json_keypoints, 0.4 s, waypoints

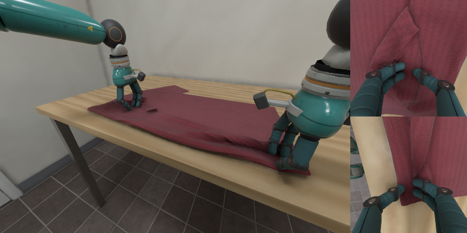R 453 -77 21, 12 1 -99, 99 0 12, 16, tips 0 -17 145, 12 16 146, -12 16 146. L 525 390 21, 10 -1 -99, -99 -1 -10, 16, tips 0 18 145, 12 -16 147, -12 -15 146. Base. Head 26 29. Camera 187 39 218, 79 38 -48, 43 -90 0
{"right": {"points": [437.8, -77.4, 139.9, 434.8, -76.7, 18.7, 470.2, -76.7, 23.0], "thumb": [0.0, -16.6, 144.9], "index": [11.5, 16.4, 146.1], "middle": [-11.5, 16.0, 145.8]}, "left": {"points": [512.3, 391.0, 140.5, 506.9, 389.3, 19.3, 542.8, 389.8, 23.1], "thumb": [0.0, 17.7, 144.9], "index": [11.5, -15.6, 146.5], "middle": [-11.5, -15.4, 146.3]}, "base": [0.0, 0.0, 0.000], "head": [0.450, 0.498]}

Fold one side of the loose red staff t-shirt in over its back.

{"right": {"points": [441.9, -77.6, 139.4, 430.2, -77.2, 17.1, 482.6, -77.1, 23.5], "thumb": [0.0, -25.7, 146.0], "index": [11.5, 23.8, 147.1], "middle": [-11.5, 24.2, 146.9]}, "left": {"points": [519.9, 390.6, 137.7, 501.8, 389.3, 15.9, 556.9, 390.1, 20.3], "thumb": [0.0, 30.3, 145.9], "index": [11.5, -21.6, 146.5], "middle": [-11.5, -21.6, 146.3]}, "base": [0.6, -0.2, 0.000], "head": [0.446, 0.498]}
